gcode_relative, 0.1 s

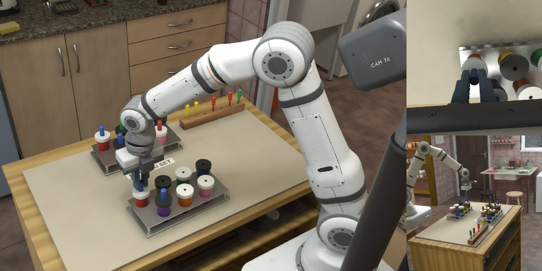R 467 301 1019, 5 1 -100, 5 -100 -1, 13. Base. Camera -305 631 1815, 66 -44 -61, -53 -85 5

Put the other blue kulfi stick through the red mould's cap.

G91 G1 X0.0 Y0.0 Z0.0 A0.0 B0.0 C0.0 S22.8
